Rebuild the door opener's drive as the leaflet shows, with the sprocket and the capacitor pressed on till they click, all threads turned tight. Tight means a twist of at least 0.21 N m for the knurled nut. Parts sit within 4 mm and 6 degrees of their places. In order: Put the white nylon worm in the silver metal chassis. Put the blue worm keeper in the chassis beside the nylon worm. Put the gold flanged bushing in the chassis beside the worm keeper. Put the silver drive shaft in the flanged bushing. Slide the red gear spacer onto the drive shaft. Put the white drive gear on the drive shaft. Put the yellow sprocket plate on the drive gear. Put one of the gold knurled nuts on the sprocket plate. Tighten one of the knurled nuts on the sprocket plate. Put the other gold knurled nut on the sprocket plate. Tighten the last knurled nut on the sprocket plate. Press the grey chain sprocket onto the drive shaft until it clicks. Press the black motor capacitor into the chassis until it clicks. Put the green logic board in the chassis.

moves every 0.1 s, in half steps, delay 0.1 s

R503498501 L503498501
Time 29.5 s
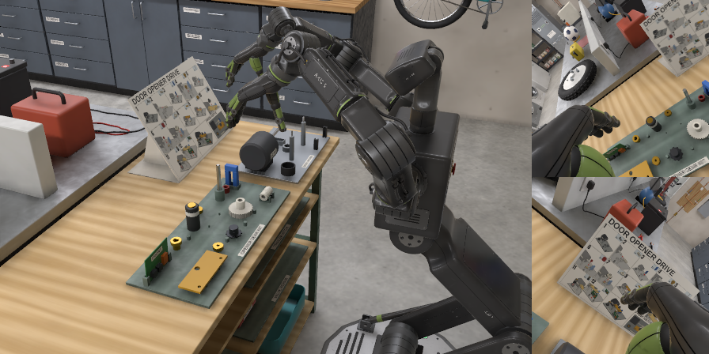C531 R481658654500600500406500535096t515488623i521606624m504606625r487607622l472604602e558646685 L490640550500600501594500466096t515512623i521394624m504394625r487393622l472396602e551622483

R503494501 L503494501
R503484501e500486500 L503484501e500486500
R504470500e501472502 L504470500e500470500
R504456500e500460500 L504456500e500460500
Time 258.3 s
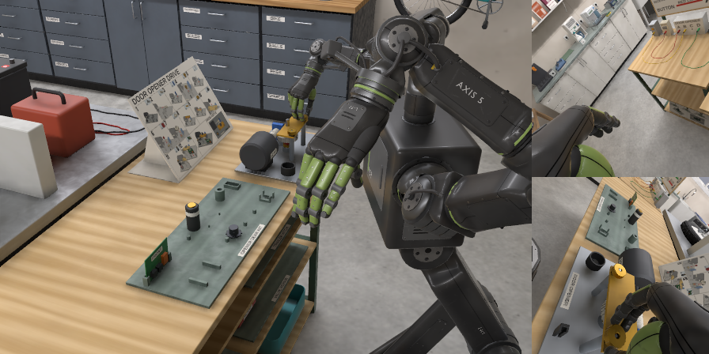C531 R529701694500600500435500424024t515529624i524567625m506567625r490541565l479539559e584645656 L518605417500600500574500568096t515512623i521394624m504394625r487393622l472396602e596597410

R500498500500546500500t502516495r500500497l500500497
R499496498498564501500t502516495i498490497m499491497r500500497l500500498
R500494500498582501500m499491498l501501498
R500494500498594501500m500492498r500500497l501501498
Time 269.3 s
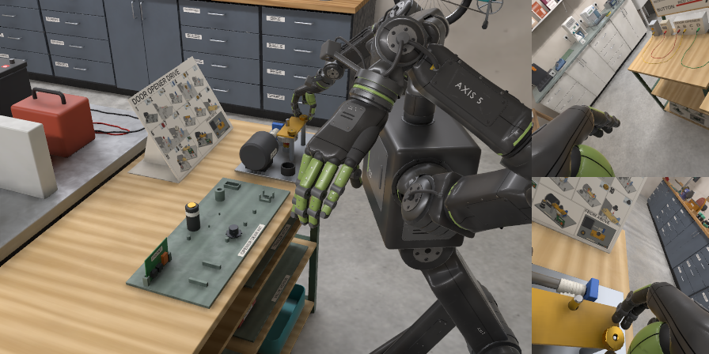C531 R529701694500600500427500568033t514523624i524571625m507571625r490541563l478539559e594605643 L517605417500600500574500568096t515512623i521394624m504394625r487393622l472396602e596597410

R502498499502458499500r500500502
R499498498502450499500
R496500498502444499500r500499501
R496500498502436499500
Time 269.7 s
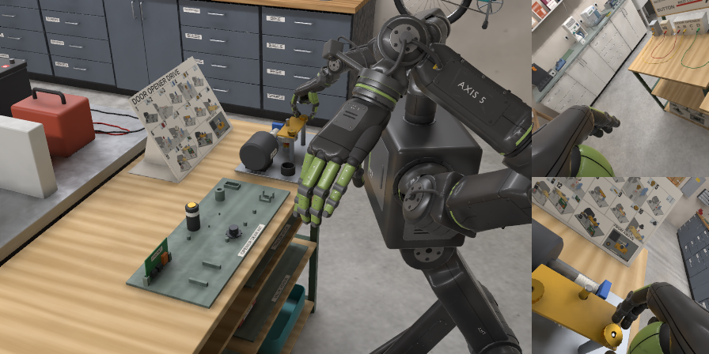C531 R529701694500600499407500536033t514523624i524571625m507571625r490541566l478539560e609629645 L518605417500600500574500568096t515512623i521394624m504394625r487393622l472396602e596597410

R499500498503422498500
R499498498504408499500
R499500498503402501500
R498500497502402499500
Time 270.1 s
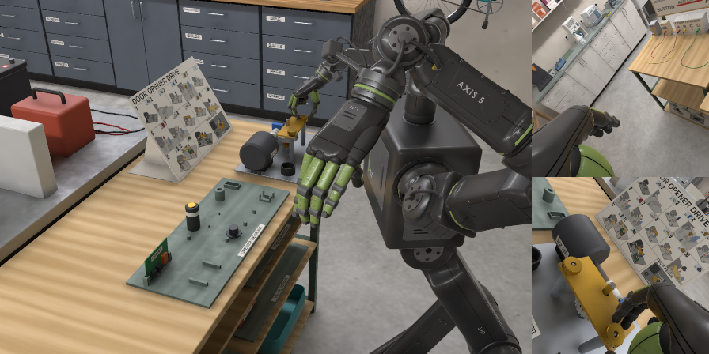C531 R529701694500600500404500473033t514523624i524571625m507571625r490540566l478539560e602644650 L518605417500600500574500568096t515512623i521394624m504394625r487393622l472396602e596597410

R498498497503412498500
R498498497503428498500
R501500497502448499500
R501500497501466497500
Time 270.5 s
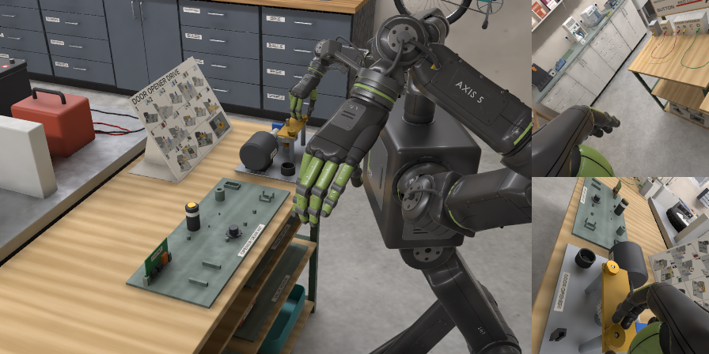C531 R529701694499600500429500430033t514523624i524571625m507571625r490540566l478539560e589645655 L518605417500600500574500568096t515512623i521394624m504394625r487393622l472396602e596597410

R499498498501484497500
hold
hold
Rt501501500m500498500
R499500498502502499500t501511500i500490500m500489500
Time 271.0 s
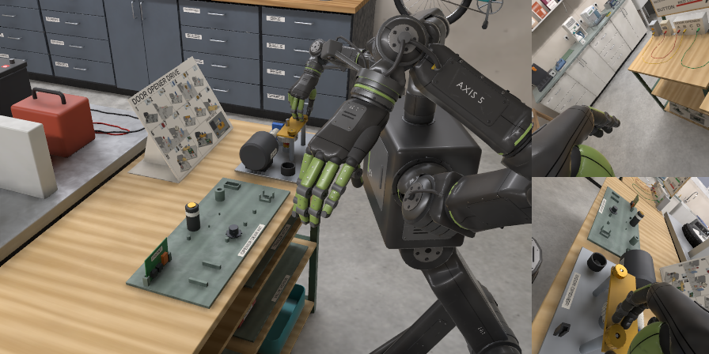C531 R529701694500600500437500422033t514523624i524571625m507571625r490540566l478539560e584645656 L518605417500600500574500568096t515512623i521394624m504394625r487393622l472396602e596597410

Rm500489500
R499498498500504500500t500506500i500493500m499500500
R502498499500514500500t500503498i499501499m499499498l501500499
R502498499500528500500t501511496i499498498m499495497r500500497l501500497
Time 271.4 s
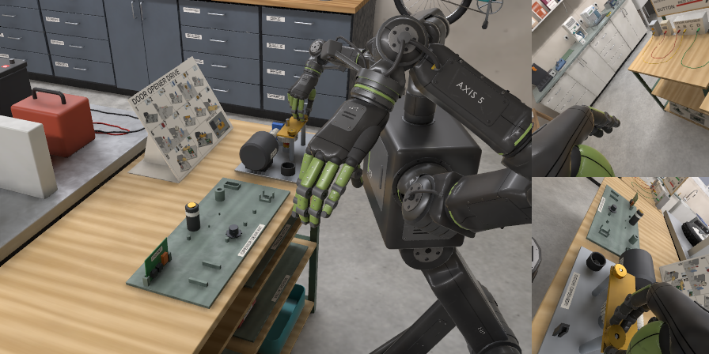C531 R529701693500600500436500423023t515528625i524565626m507566626r490540566l478539560e584645656 L518605417500600500573500568096t515512623i521394624m504394625r487393622l472396602e596597410

R500498500500546500500t502514495i499495498m500492497
R500496500500564500500i499494498r500500497l501500497
R500496500498582501500t502514496i499491498m500491497r500500497l501500497
R499496498498594501500t502515496i498490498m500490497r500500497e578470466
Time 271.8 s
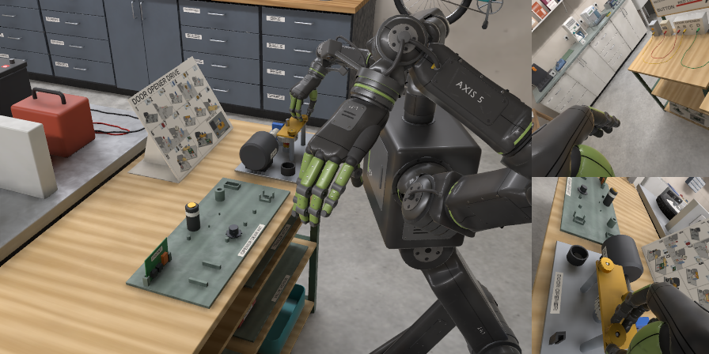C531 R529702694501600500415501448021t515531623i524567625m506566625r490540563l479539557e594645653 L518605417500600500574500568096t515512623i521394624m504394625r487393622l472396602e596597410

R500494500498600501500r500500497l500500498
R498494501499596503500m500492497r500500497l500500498
R497494499499582503500t501516495l500500498
R496494501501566502500
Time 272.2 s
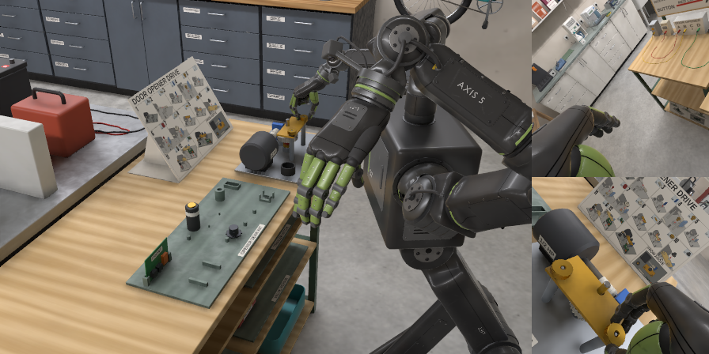C531 R529702693501600499401501516020t516530624i524567625m506564625r490540559l479539554e608636646 L518605417500600500573500568096t515512623i521394624m504394625r487393622l472396602e596597410

R497496502500558500500r500501499l500501499
R496496501498552501500
R496496501499544503500
R496496501500536500500m500494498r499501499l500501499
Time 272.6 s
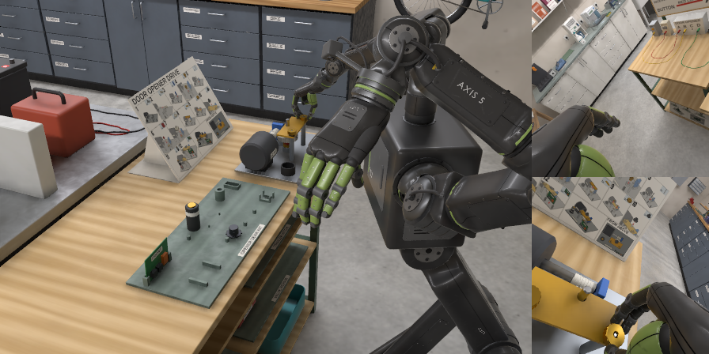C531 R529701693501600499418501557020t516530624i524566625m506563625r491540558l479540552e603616644 L518605417500600500574501568096t515512623i521394624m504394625r487393622l472396602e596597410

R494496499499534498500e441442492
R494498499497534499500e479482498
R497498499498534501500r500502499l500501499
R497498499498546501500
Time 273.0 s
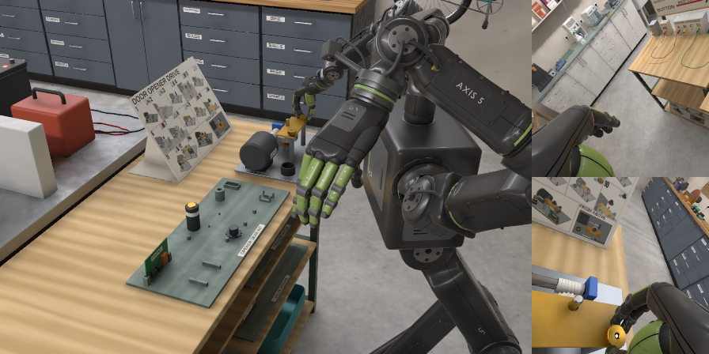C531 R529701693501600499436501576020t514530624i523565625m506564625r490541557l478541551e593605643 L518605417500600500574500568096t515512623i521394624m504394625r487393622l472396602e596597410

R496500501499570498500
R496500501499590498500
R496500501499600498500
R496500501499598498500
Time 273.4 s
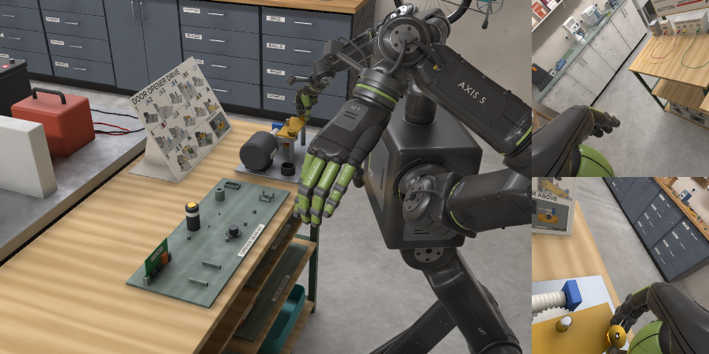C531 R529701693500600499478501597020t513530624i523565625m506564625r490543556l478542550e593610646 L518605417500600500574501568096t515512623i521394624m504394625r487393622l472396602e596597410

R496500501497588499500
R498500501497570499500t505518494
R498500501496552498500
R497500499498534497500
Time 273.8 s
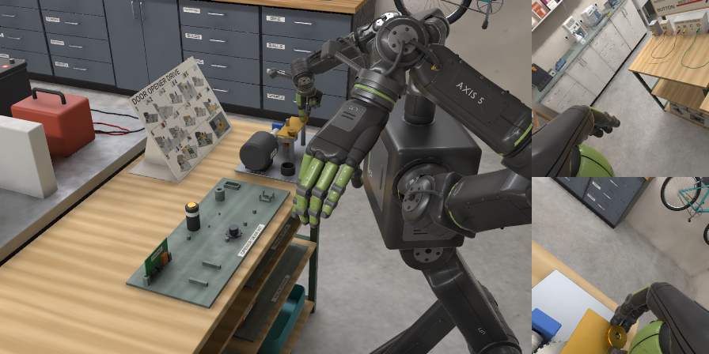C531 R529701694499600500540500592020t512529624i523564625m506565625r490543556l478542550e584616651 L518605417500600500574500568096t515512623i521394624m504394625r487393622l472396602e596597410

R497500499499516498500
Rt506518494
hold
hold
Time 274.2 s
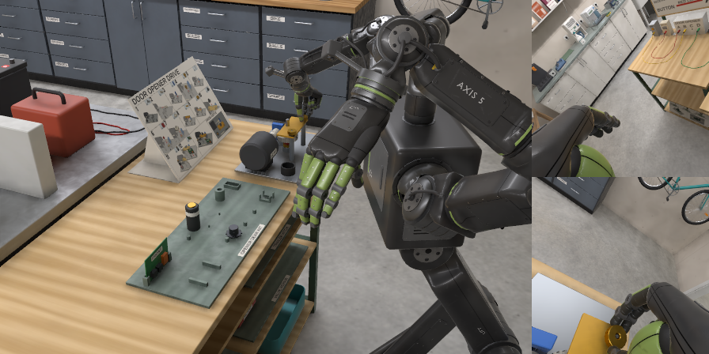C531 R529701694500600500553500585020t513530624i523564625m506565625r490543556l478542550e581619652 L518605417500600500574500568096t515512623i521394624m504394625r487393622l472396602e596597410

Rt504511497i499496498m500495498
R498500501500498500500t500502500i500499500m500499500
R498500501500486500500t500498500i500502500m500502500
R497500499500472500500t500497500i500504500m500504500
